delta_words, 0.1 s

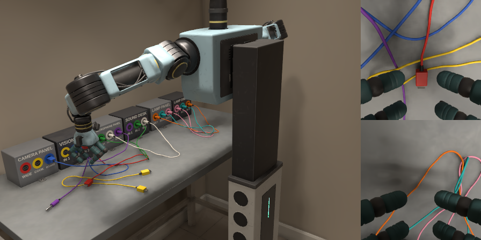R 148 500 1691, 0 100 0, -43 0 -90, 24, tips 19 -20 109, 19 20 109, -19 20 109, -19 -20 109. L -355 562 1161, 2 100 3, 95 0 -32, 29, tips 19 22 109, 19 -23 109, -19 -22 109, -19 22 109. Base. Camera 641, -1 33 94, 100 4 0

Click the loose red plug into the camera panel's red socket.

R right 0 tipaway 0 open 1t500500500i500500500m500500500r500500500 L left 1 down 47 away 2 tipaway 5 tipright 1 open 1t500500500i500500500m500500500r500500500 B500500500
